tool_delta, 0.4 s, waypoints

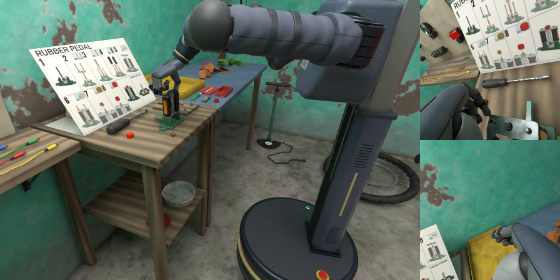R -6 101 1181, -74 57 -36, -48 -7 88, 96, tips 15 -12 123, 21 106 124, 4 106 125, -13 107 122, -28 104 102. L -147 272 811, 0 100 1, 97 0 23, 5, tips 18 -32 106, 18 -61 108, 6 -44 72, -10 -40 64, -22 -40 58. Base. Camera 1190, 1 48 88, 100 -3 0

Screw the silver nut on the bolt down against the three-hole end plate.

R500500500 L499502501500498455499t500500500i500500500m500500502r500500502l500501501 B500500500
